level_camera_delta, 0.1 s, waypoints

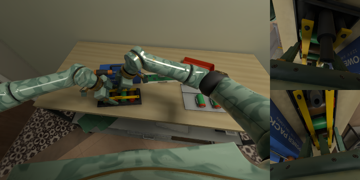R -83 456 304, -42 91 -3, 7 0 -100, 22. L -104 491 282, 51 86 5, -7 -2 100, 82. Base. Camera 522, 0 84 54, 100 0 0

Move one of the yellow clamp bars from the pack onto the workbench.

R499505502500499500500 L500519500498500502501 B500500500
